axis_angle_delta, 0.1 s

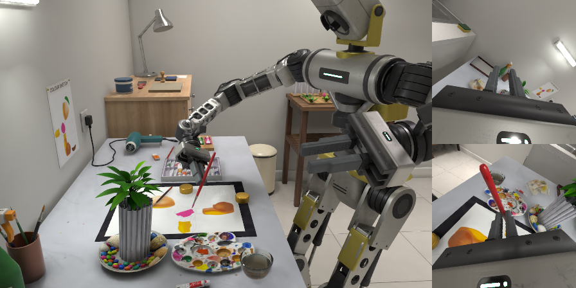R 481 -99 129, 8 87 -48, 87 18 47, 8. L 497 396 386, 96 -28 -10, -20 -86 47, 22. Base. Camera 812 762 572, -38 -86 -34, -91 40 0

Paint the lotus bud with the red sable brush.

right position: -1.4 5.8 0.1; rotation: 0.43 0.12 0.89 1.1; gripper: 0.0
left position: 0.0 0.0 0.0
base: 0.0 0.0 0.0
